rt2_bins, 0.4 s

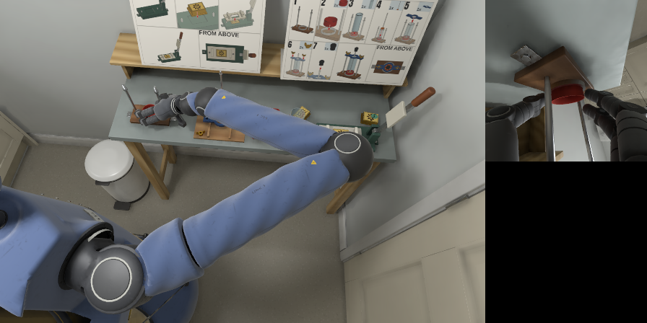R 593 119 862, 1 78 -62, -97 17 19, 64, tips 0 -44 177, 15 43 178, -15 42 178. Base. Camera 115 -495 1856, 40 19 -90, 44 -90 1

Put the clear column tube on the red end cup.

0 132 106 147 128 128 128 148 128 128 128 128 128 128 128 128 128 128 128 128
